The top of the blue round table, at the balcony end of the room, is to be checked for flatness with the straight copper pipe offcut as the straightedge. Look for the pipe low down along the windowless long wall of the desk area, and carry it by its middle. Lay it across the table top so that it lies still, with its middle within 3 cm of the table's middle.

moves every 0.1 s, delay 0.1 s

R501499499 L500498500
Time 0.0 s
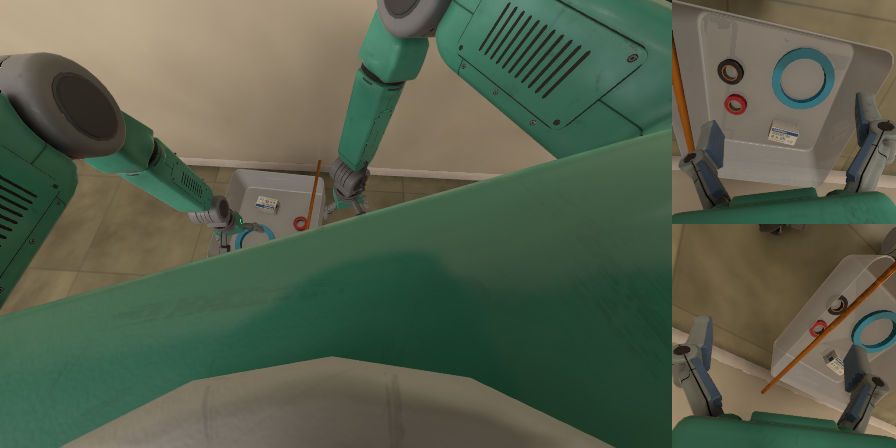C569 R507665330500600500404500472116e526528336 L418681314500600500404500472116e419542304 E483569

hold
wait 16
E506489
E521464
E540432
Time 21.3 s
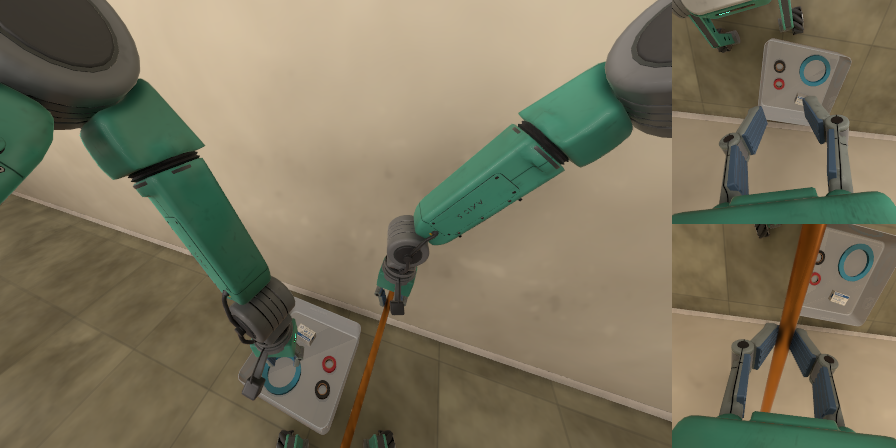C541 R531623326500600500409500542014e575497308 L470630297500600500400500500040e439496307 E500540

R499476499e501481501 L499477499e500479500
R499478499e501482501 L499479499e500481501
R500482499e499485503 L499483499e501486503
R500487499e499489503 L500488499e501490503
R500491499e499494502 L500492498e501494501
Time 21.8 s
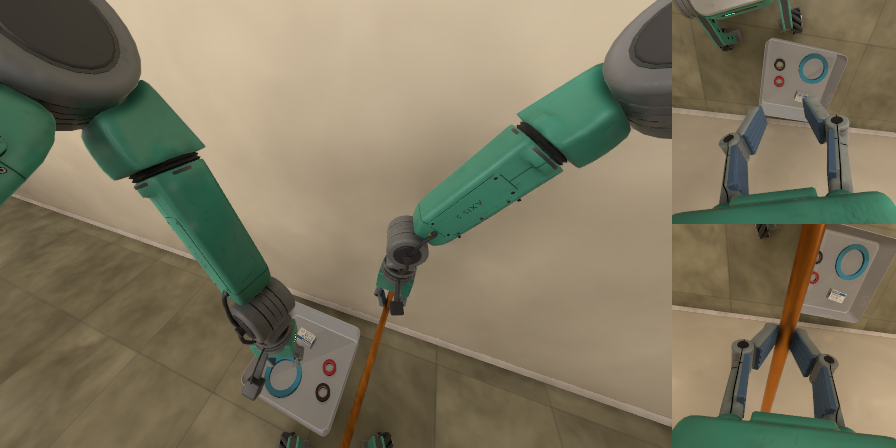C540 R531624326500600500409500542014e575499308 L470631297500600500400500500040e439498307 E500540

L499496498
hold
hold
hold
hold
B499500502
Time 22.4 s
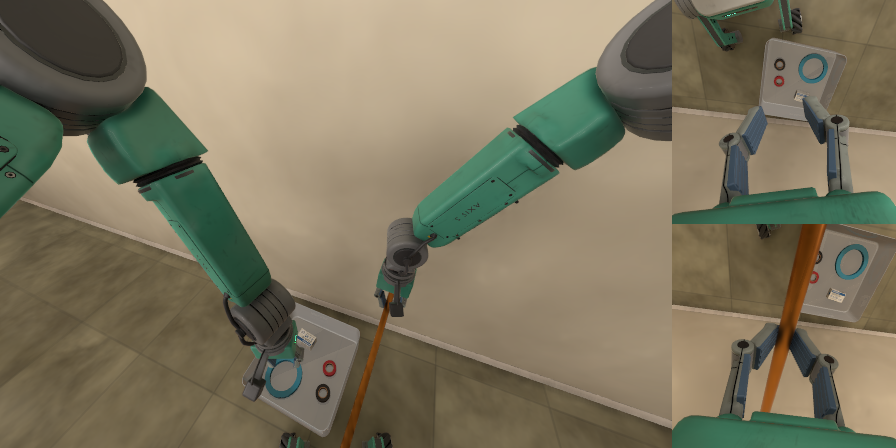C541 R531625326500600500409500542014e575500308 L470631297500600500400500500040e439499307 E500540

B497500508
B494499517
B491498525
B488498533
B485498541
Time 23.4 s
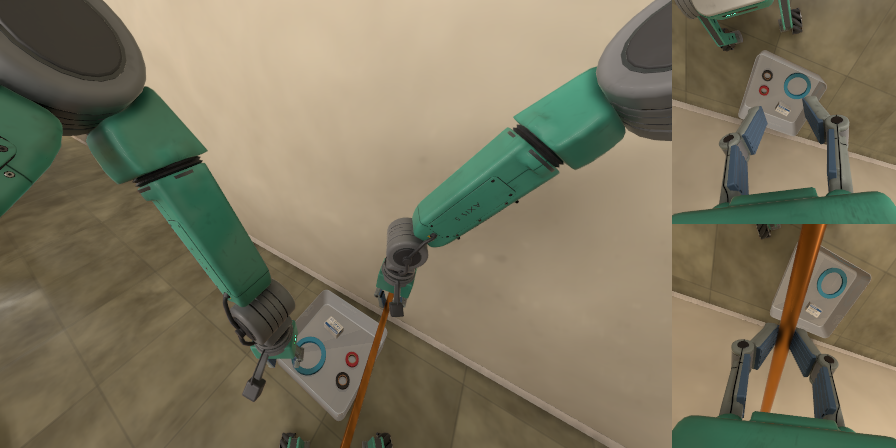C541 R531625326500600500409500542014e577500307 L470631297500600500400500500040e442499310 E500540

B472494577
B471494581
B470494583
B470494585
B469493586
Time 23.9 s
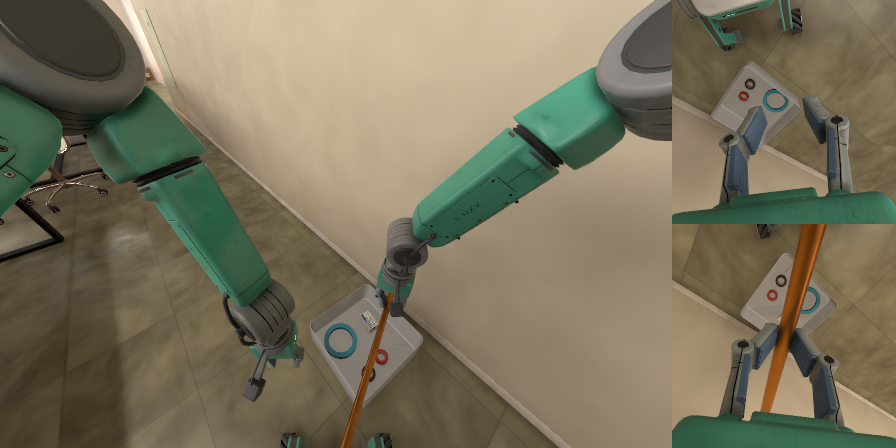C541 R531625326500600500409500542014e578500307 L470631297500600500400500500040e442499311 E500540

B469493586
B469493585
B470493583
B471494581
B473494577
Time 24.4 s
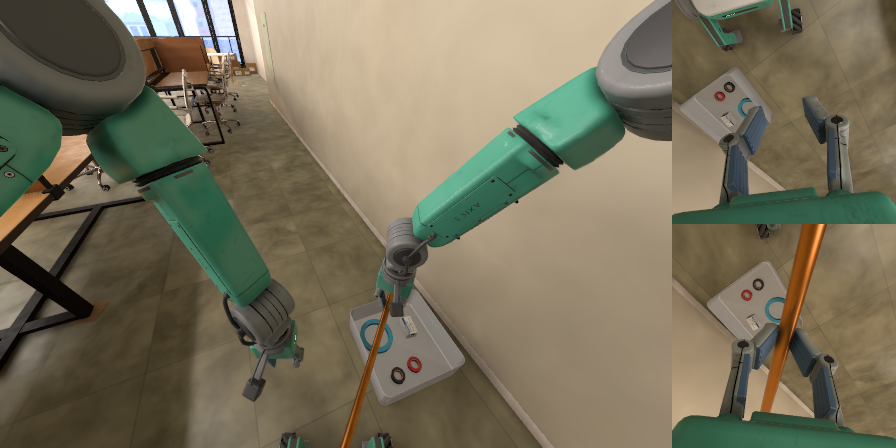C540 R531625326500600500409500542014e577500308 L470631297500600500400500500040e442499311 E500540

B474495573
B476495568
B478496562
B480496555
B482497548
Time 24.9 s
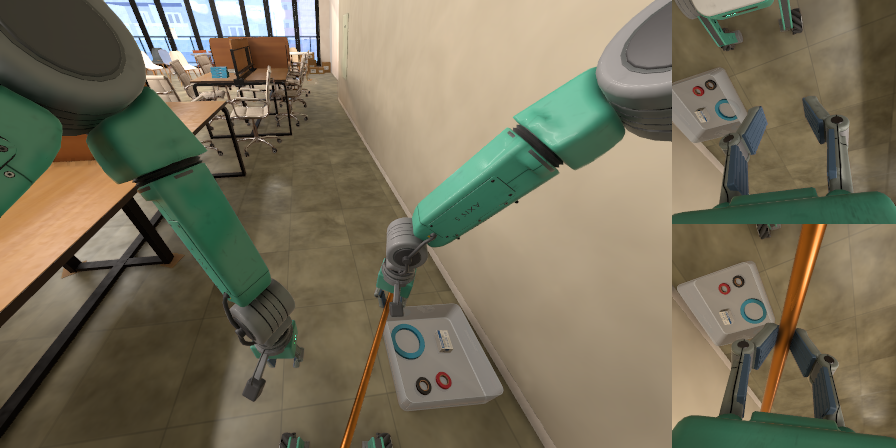C540 R531625326500600500409500542014e575500308 L470631297500600500400500500040e440499307 E500540

B485497541
B488498534
B491498526
B494499517
B497500508
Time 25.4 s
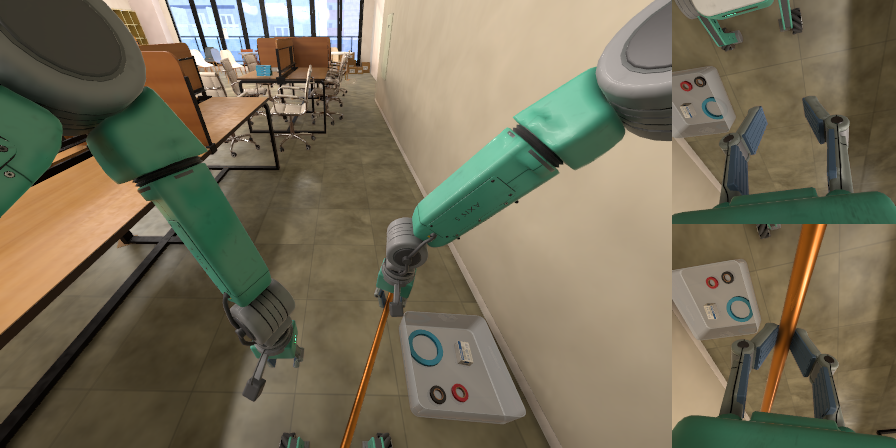C540 R531625326500600500409500542014e575500308 L470631297500600500400500500040e439499308 E500540

hold
hold
hold
hold
hold
hold
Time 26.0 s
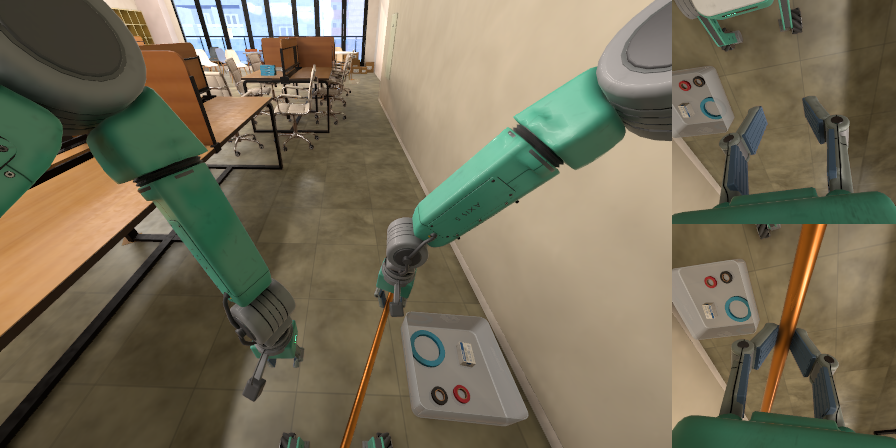C541 R531625326500600500409500542014e575500308 L470631297500600500400500500040e439499307 E500540

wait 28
B502500500
B506500500
B512500500
B518500500
B524500499
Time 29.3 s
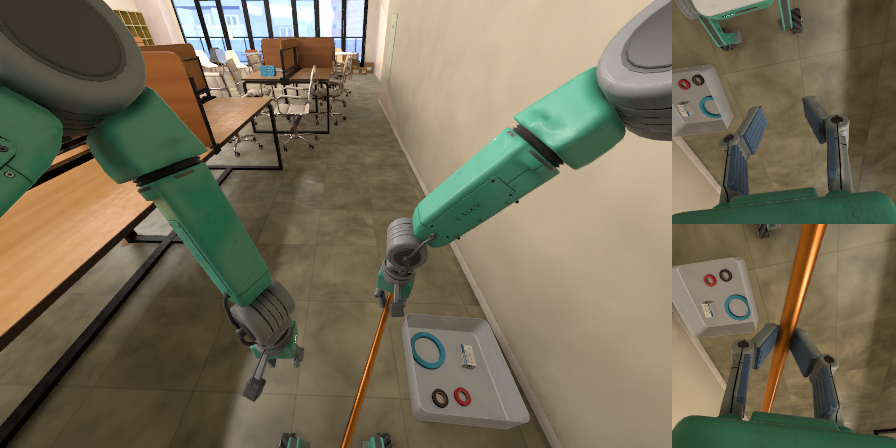C540 R531625327500600501409500542014e575500307 L470631297500600500400500500040e439499306 E500540

B529500498
B534500498
B540500498
B545499498
B550499498
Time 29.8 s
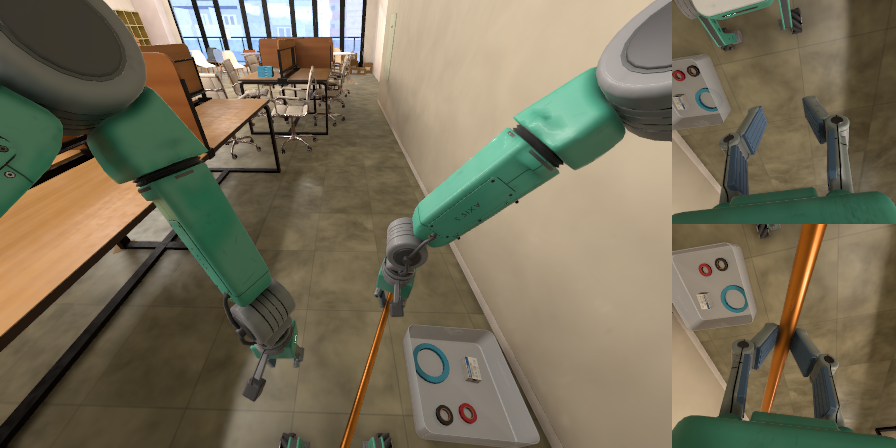C540 R531625327500600501409500542014e575500309 L470631297500600500400500500040e439499308 E500540

B554500498
B558500498
B561500497
B565499497
B568499497
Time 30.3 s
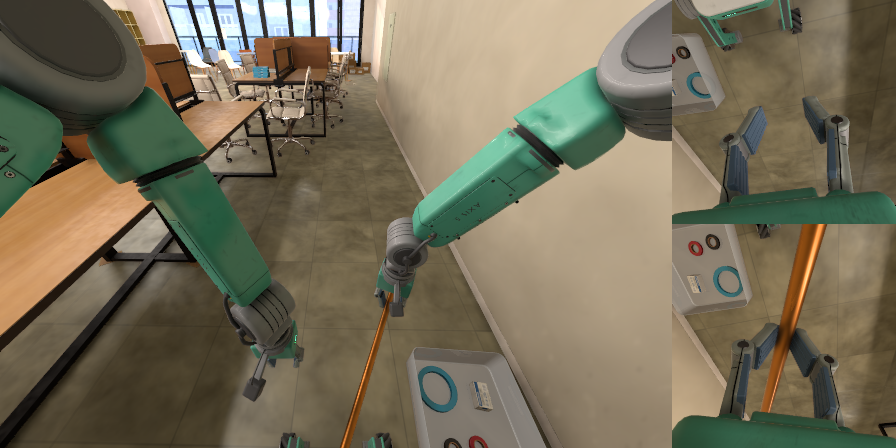C540 R531625326500600500409500542014e575500305 L470631297500600500400500500040e439499304 E500540

B570499497
B572500497
B574500497
B576499496
B577499496
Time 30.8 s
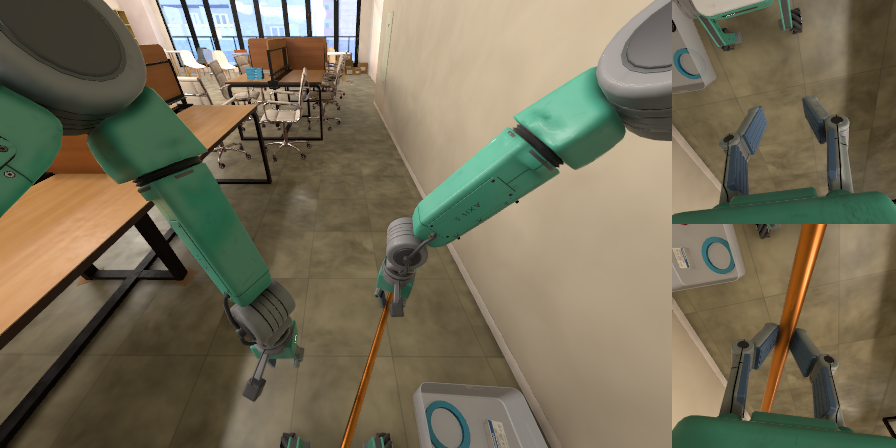C540 R531625326500600500409500542014e575500304 L470631297500600500400500500040e439499303 E500540

B577499497
B576500497
B576500496
B575500496
B574499497
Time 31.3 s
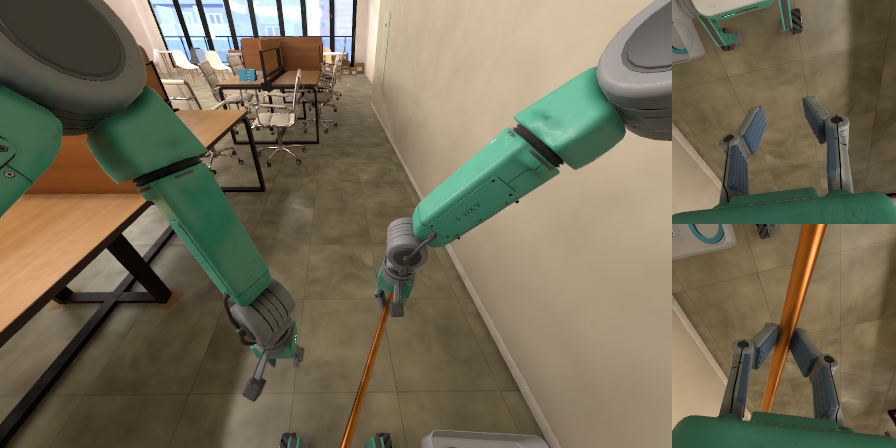C541 R531625326500600500409500542014e575499304 L470631297500600500400500500040e439499303 E500540

B572499497
B570499497
B567499497
B563500497
B560500497
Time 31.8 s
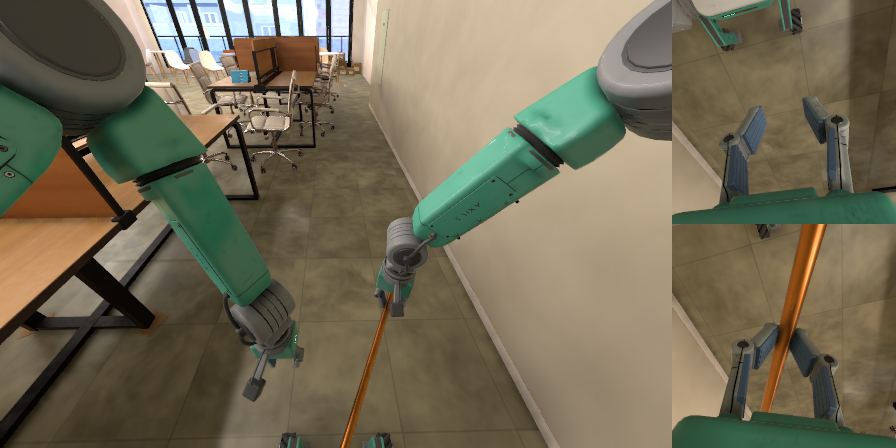C541 R531625326500600500409500542014e574499305 L470631297500600500400500500040e439499304 E500540

B556500497
B553499498
B548500498
B543500498
B538500498
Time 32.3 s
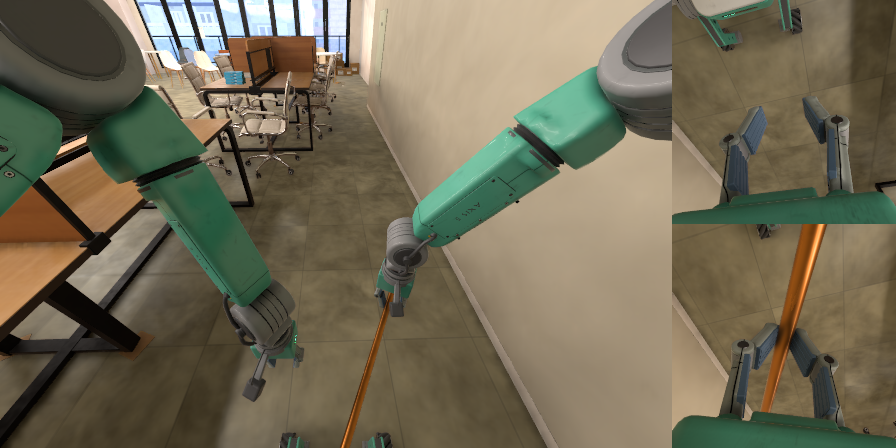C541 R531625326500600500409500542014e574499308 L470631297500600500400500500040e439499307 E500540

B533499499
B527500499
B522500499
B516500499
B510500500
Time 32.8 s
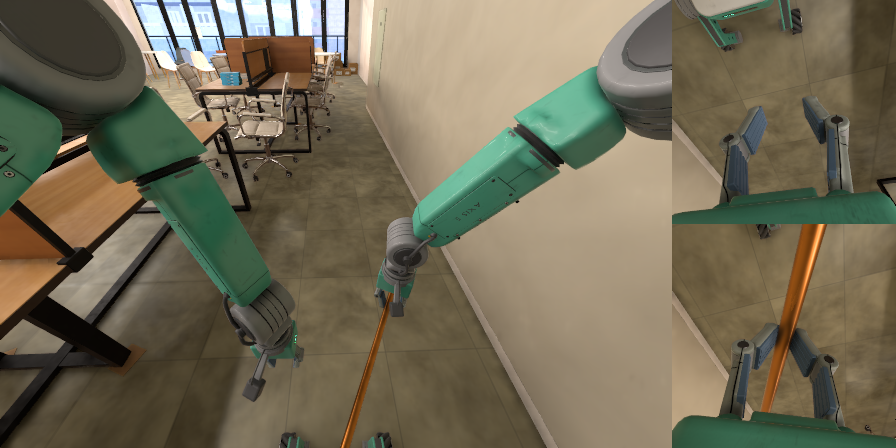C541 R531625326500600500409500542014e575499308 L470631297500600500400500500040e439499307 E500540

B504500500
B504500500
B508500499
B514500499
B521499499
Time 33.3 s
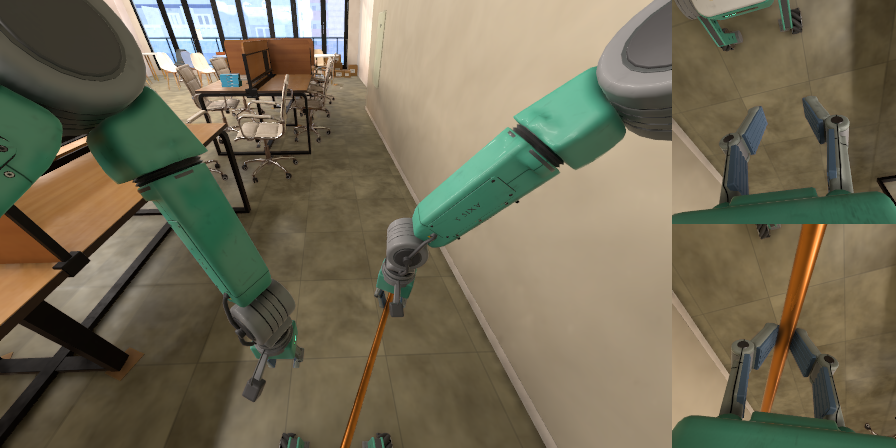C540 R531624327500600501409500542014e574500309 L470631297500600500400500500040e439499308 E500540

B527499500
B533499499
B539499499
B545499499
B550499498
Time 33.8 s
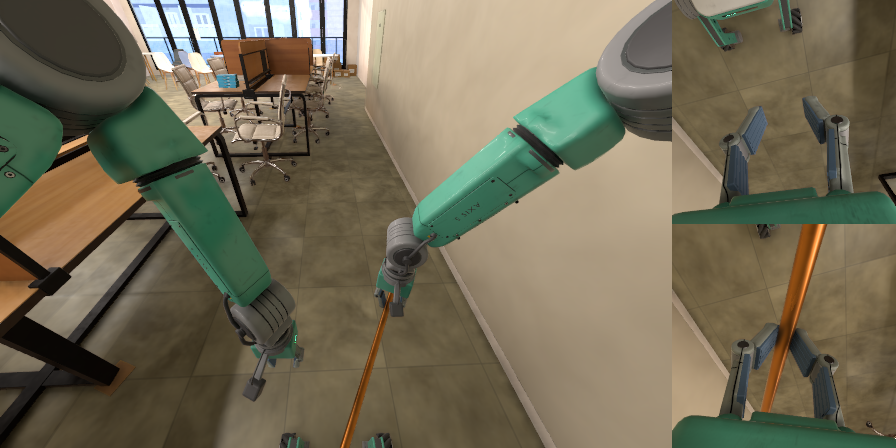C540 R531625326500600500409500542014e574500306 L470631297500600500400500500040e439499305 E500540

B554499498
B559499498
B563499498
B566498498
B569498498
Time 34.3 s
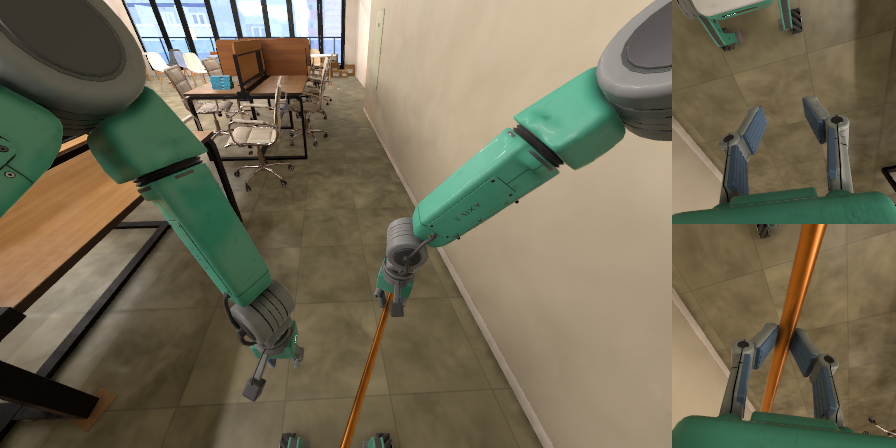C540 R531625326500600500409500542014e575500305 L470631297500600500400500500040e439499304 E500540

B572498498
B573498498
B575498498
B576499497
B576499497
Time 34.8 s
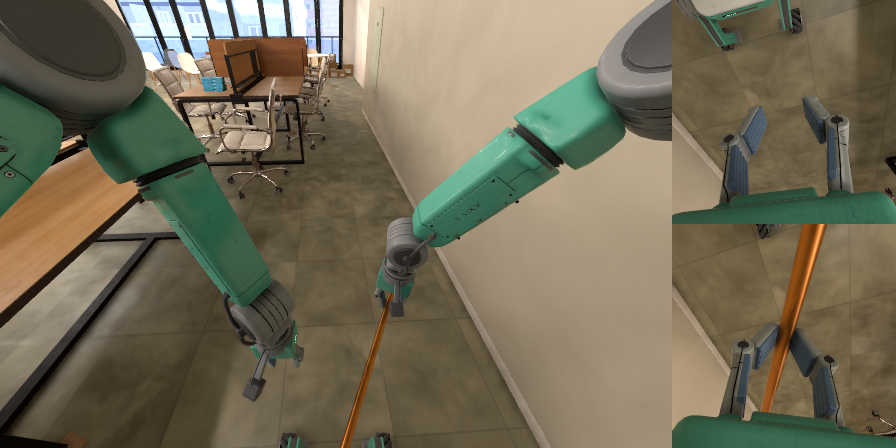C540 R531625326500600500409500542014e574500308 L470631297500600500400500500040e439499307 E500540

B576498498
B575498498
B574498498
B571498498
B569498498
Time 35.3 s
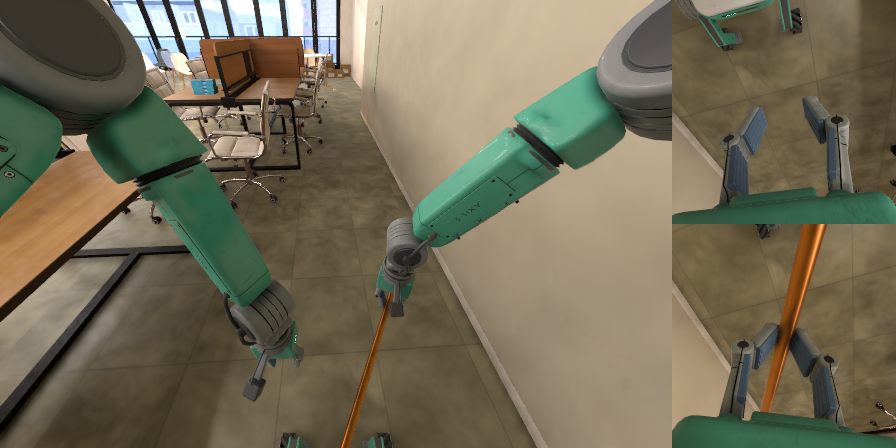C541 R531625326500600500409500542014e575500308 L470631297500600500400500500040e439499307 E500540

B566499497
B563499498
B559499498
B555498498
B550499498
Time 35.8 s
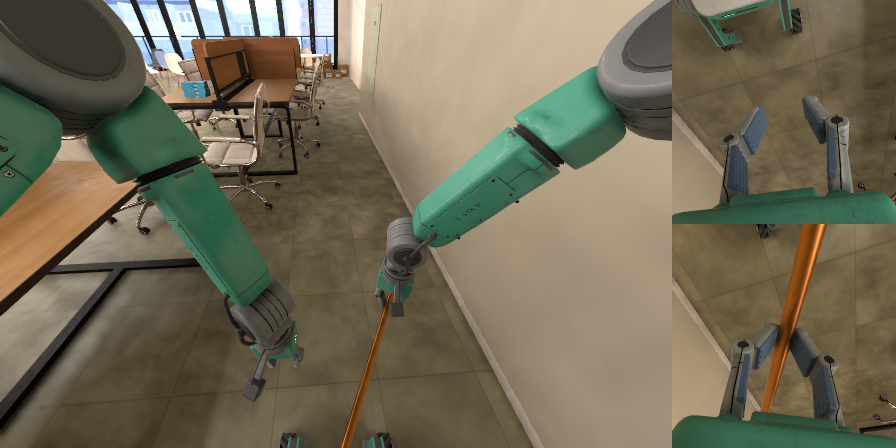C541 R531625326500600500409500542014e575499305 L470631297500600500400500500040e439499304 E500540

B545499499
B539499499
B534499499
B528499499
B521500499
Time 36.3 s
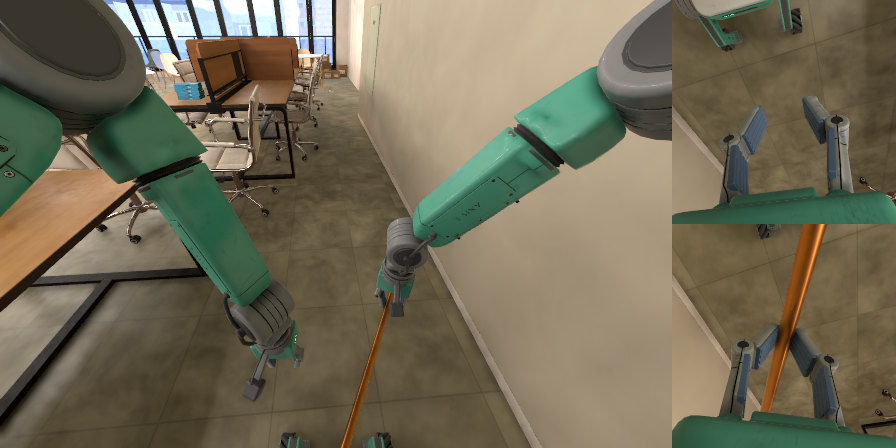C541 R531625326500600500409500542014e575499308 L470631297500600500400500500040e439499307 E500540

B515500500
B509500500
hold
B504500500
B510500500
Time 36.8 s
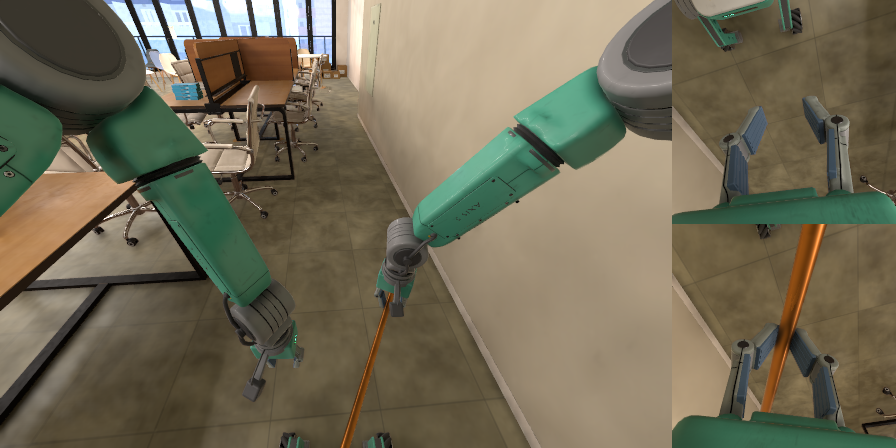C540 R531625326500600500409500542014e575499308 L470631297500600500400500500040e439499308 E500540

B517499499
B523499499
B529499499
B535500499
B541499499
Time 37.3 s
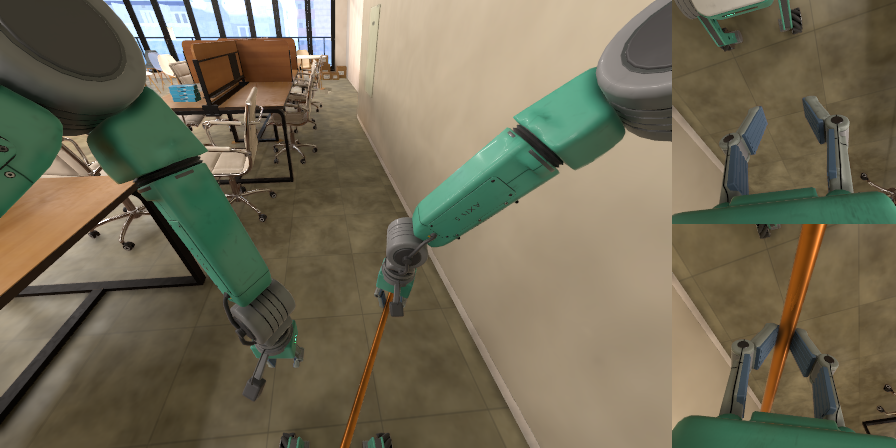C540 R531625327500600501409500542014e574500309 L470631297500600500400500500040e439499308 E500540

B547499499
B552499498
B556499498
B559499498
B563498498
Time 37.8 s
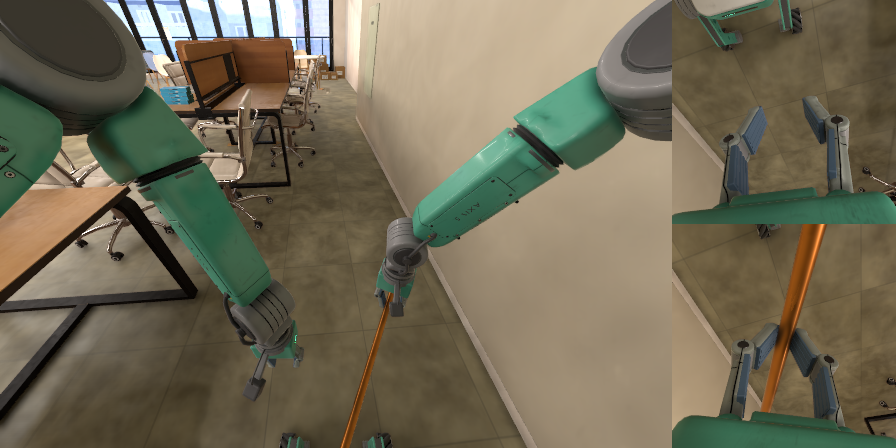C540 R531625326500600500409500542014e574500305 L470631297500600500400500500040e439499304 E500540

B567498498
B571498498
B572499498
B574499498
B575498498
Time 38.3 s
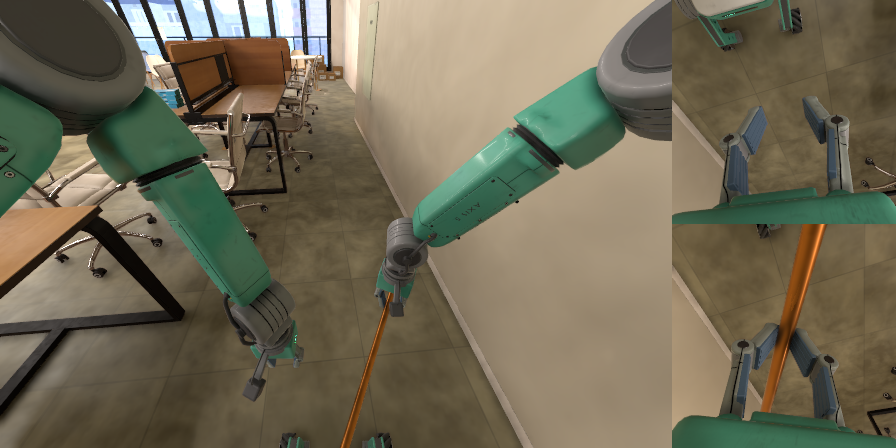C541 R531625326500600500409500542014e574500308 L470631297500600500400500500040e439499307 E500540

B576498498
B576498498
B576498497
B575498497
B573499498
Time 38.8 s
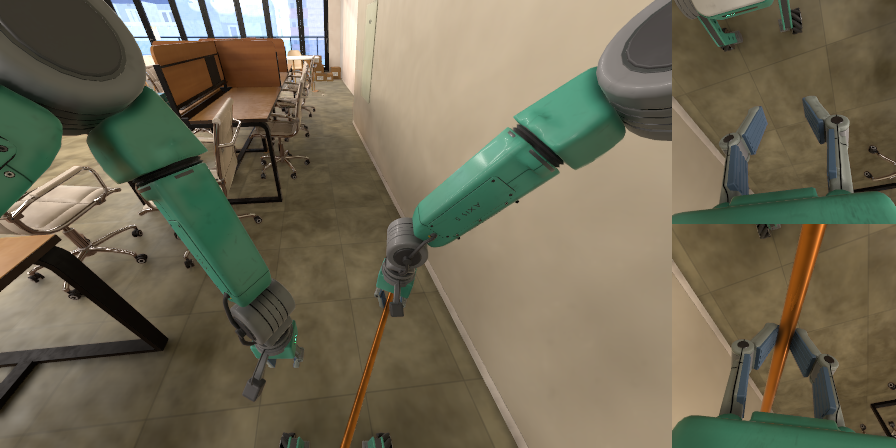C541 R531625326500600500409500542014e574500304 L470631297500600500400500500040e439499303 E500540

B572499498
B570498498
B566498498
B562499498
B559499498
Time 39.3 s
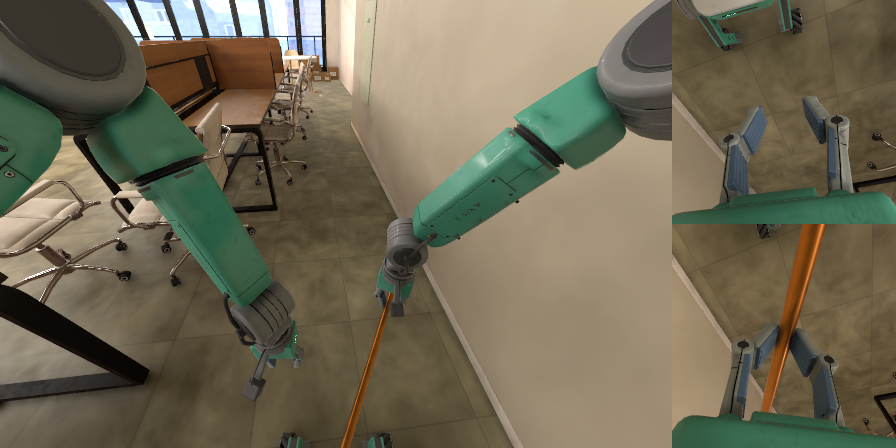C541 R531625326500600500409500542014e574499308 L470631297500600500400500500040e439499307 E500540

B555499499
B550499499
B545499499
B540499498
B534499499
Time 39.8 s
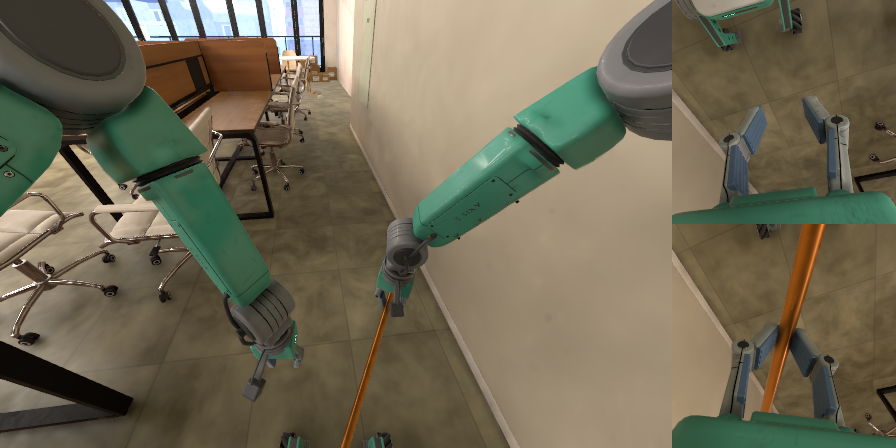C541 R531625326500600500409500542014e575499308 L470631297500600500400500500040e439499307 E500540

B527499499
B521499499
B516500499
B510500500
hold
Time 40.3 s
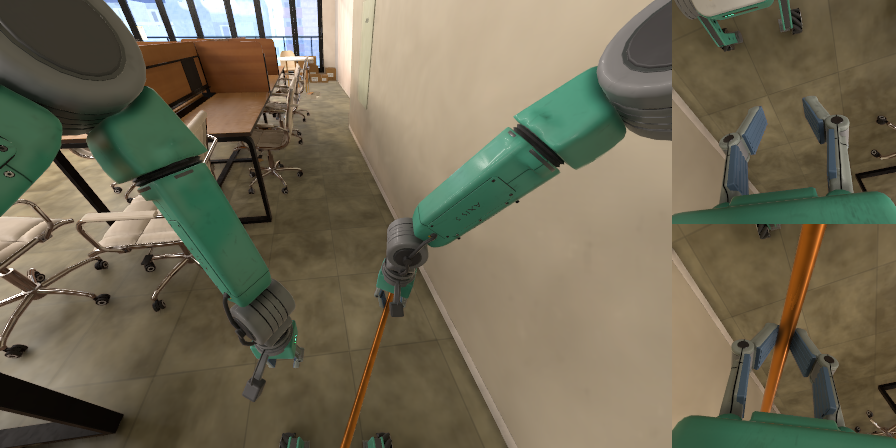C541 R531625326500600500409500542014e574499308 L470631297500600500400500500040e439499307 E500540

B504500500
B509500500
B516500500
B523500501
B530499501
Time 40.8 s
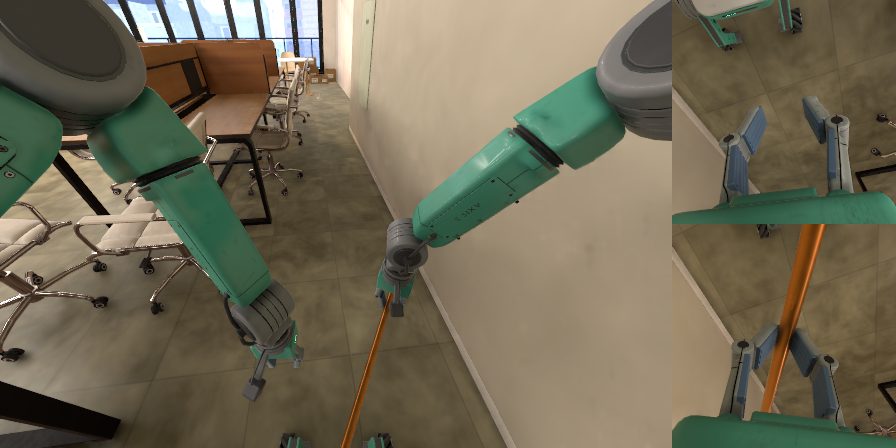C540 R531625327500600500409500542014e575500307 L470631297500600500400500500040e439499306 E500540

B536499500
B541499500
B546500500
B551500501
B556500501
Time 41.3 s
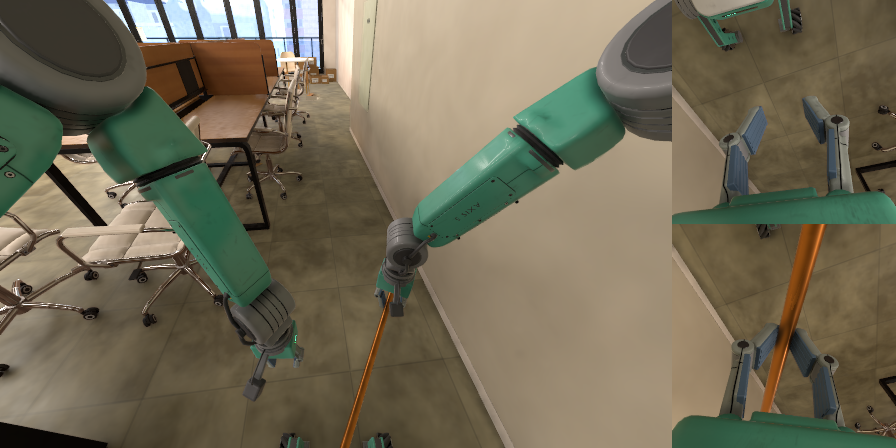C540 R531625326500600500409500542014e574500309 L470631297500600500400500500040e439499308 E500540

B560499501
B563499501
B567499501
B570499500
B572499500
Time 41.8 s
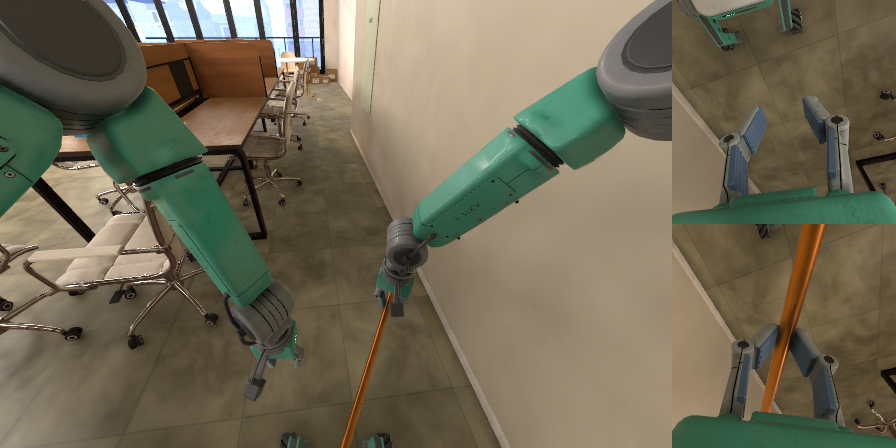C540 R531625326500600500409500542014e575500308 L470631297500600500400500500040e439499308 E500540

B574499501
B575499501
B576499501
B576499501
B576499501
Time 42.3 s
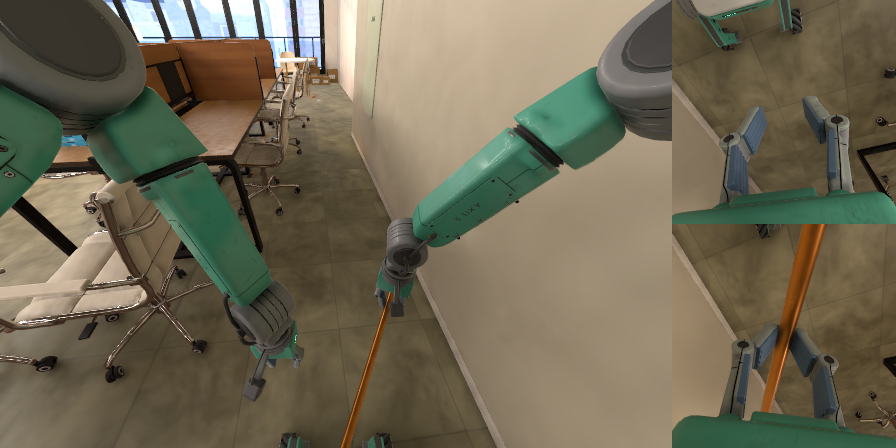C541 R531625326500600500409500542014e575500308 L470631297500600500400500500040e439499307 E500540

B575499501
B573499501
B571499501
B568499501
B565500501
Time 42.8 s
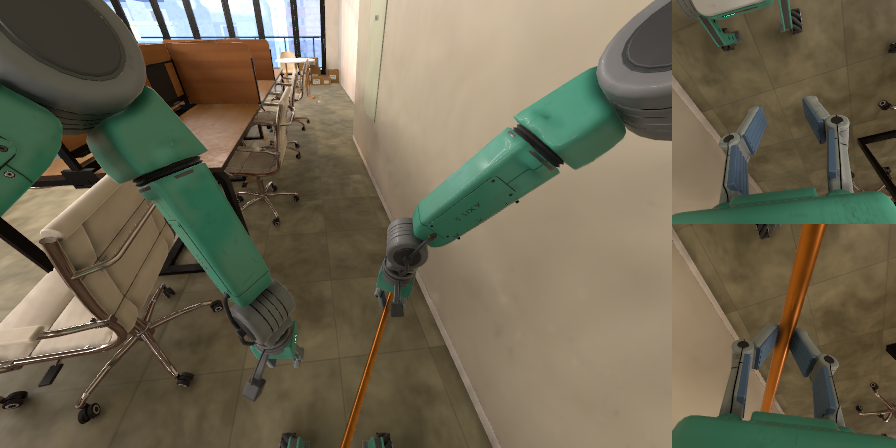C541 R531625326500600500409500542014e575499308 L470631297500600500400500500040e439499307 E500540

B562500501
B558499500
B554499500
B549499501
B543499501
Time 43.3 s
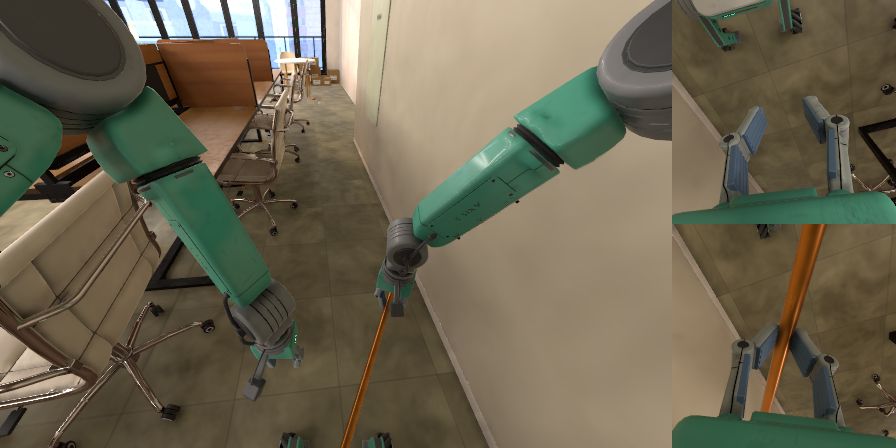C541 R531625326500600500409500542014e574499308 L470631297500600500400500500040e439499307 E500540

B537499500
B532500500
B526500500
B519500500
B513500500
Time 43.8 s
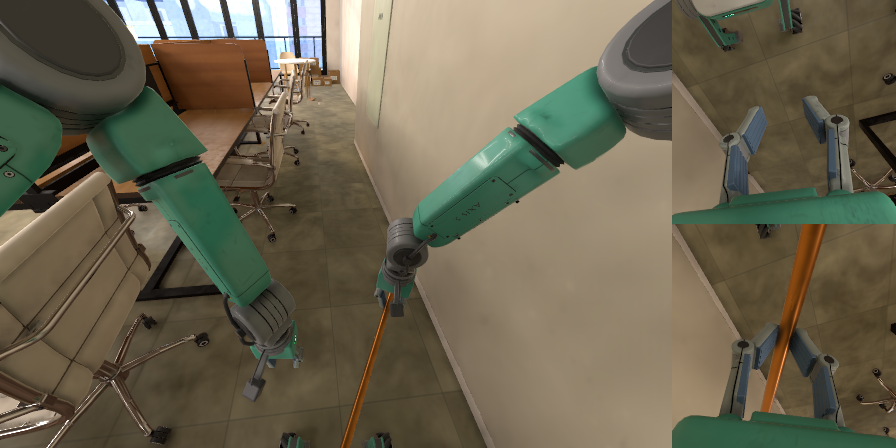C541 R531625326500600500409500542014e575499307 L470631296500600500400500500040e439499307 E500540

B507500501
B504500501
B505500500
B512500500
B519500500
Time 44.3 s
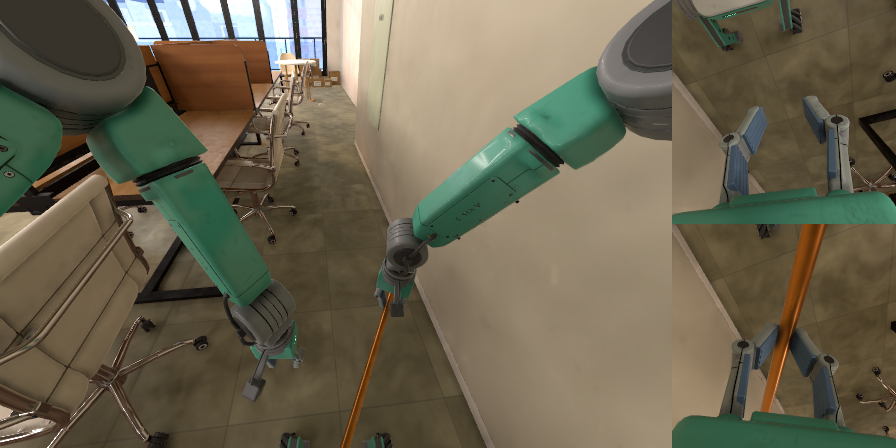C540 R531624327500600501409500542014e574500308 L470631297500600500400500500040e439499307 E500540

B525500501
B531499501
B537499501
B543499501
B548500501
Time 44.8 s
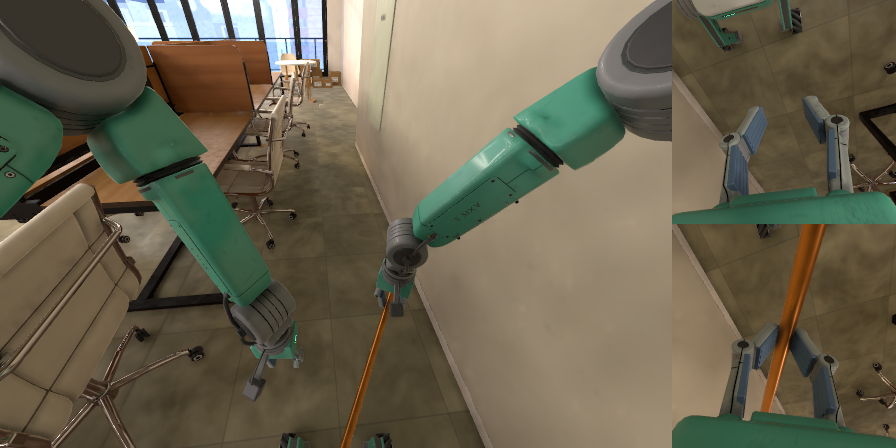C540 R531625327500600501409500542014e574500306 L470631297500600500400500500040e439499305 E500540

B553500501
B557500501
B561499502
B564499502
B567499502
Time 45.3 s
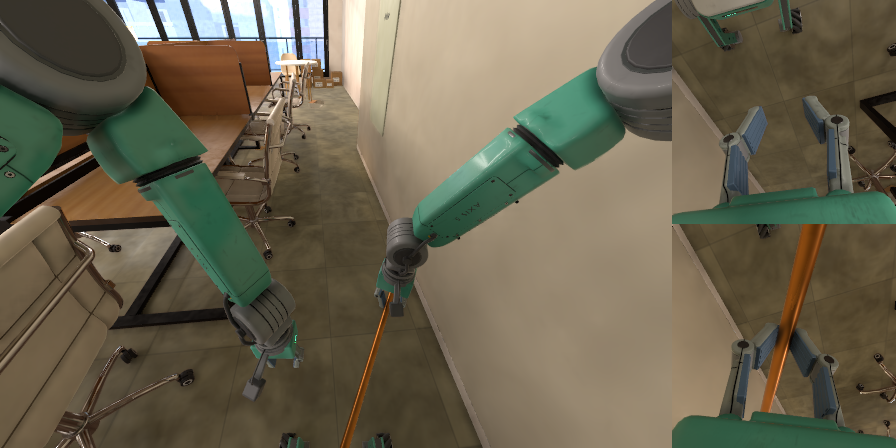C540 R531625326500600500409500542014e575500308 L470631297500600500400500500040e439499307 E500540

B571499501
B573499501
B574499502
B575499502
B576499502
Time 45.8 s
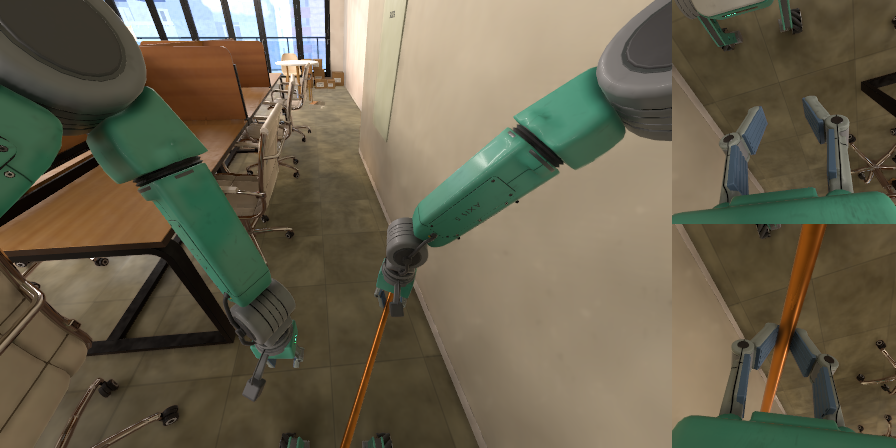C540 R531625326500600500409500542014e575500304 L470631297500600500400500500040e439499303 E500540

B576499502
B576500502
B575500502
B573499502
B571499502
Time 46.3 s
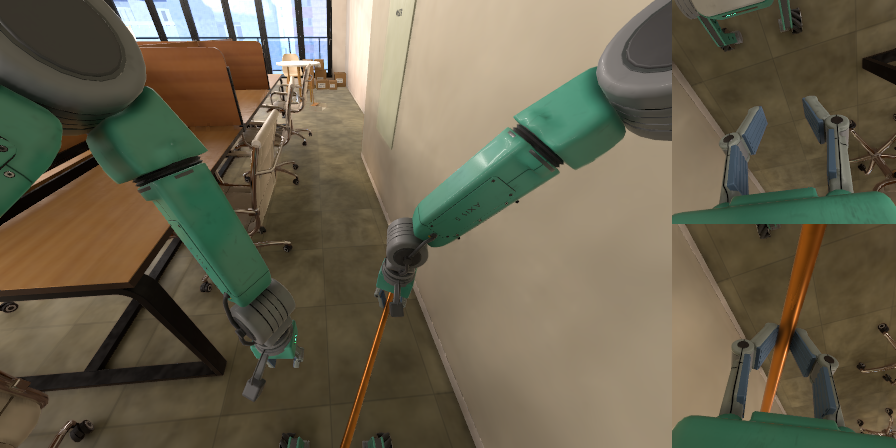C541 R531625326500600500409500542014e575500308 L470631297500600500400500500040e439499307 E500540

B569499501
B565499501
B561499502
B557499502
B554500501
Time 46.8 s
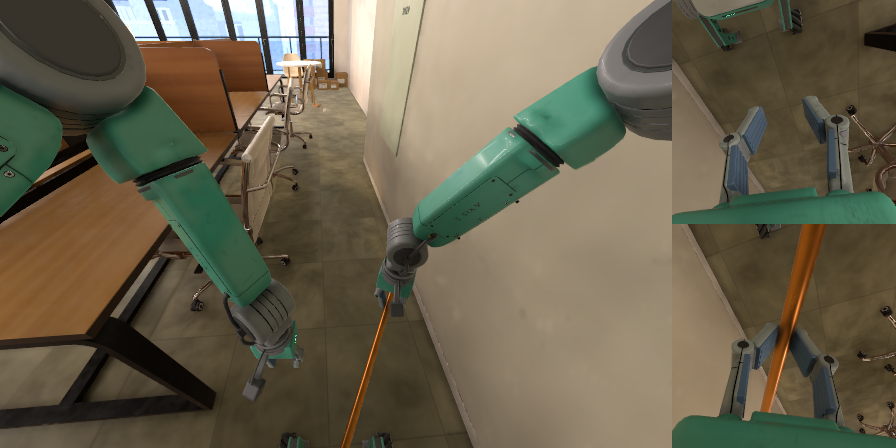C541 R531625326500600500409500542014e575499308 L470631297500600500400500500040e439499307 E500540

B549500501
B543500501
B537499501
B532499501
B526500501
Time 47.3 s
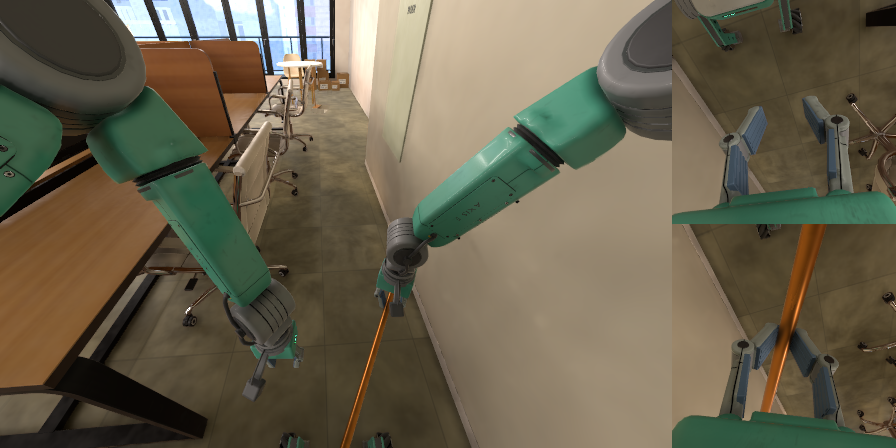C541 R531625326500600500409500542014e575499308 L470631297500600500400500500040e439499307 E500540

B520500500
B514500500
B508500500
hold
hold
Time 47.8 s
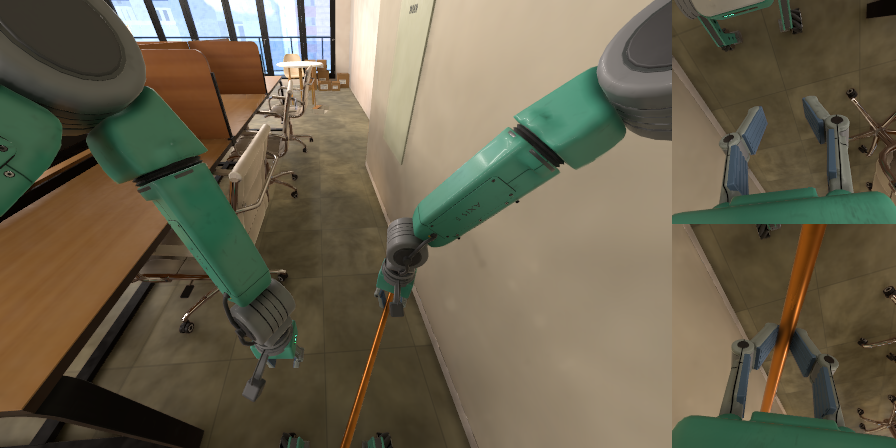C541 R531625326500600500409500542014e574499308 L470631297500600500400500500040e439499307 E500540

hold
hold
hold
hold
hold
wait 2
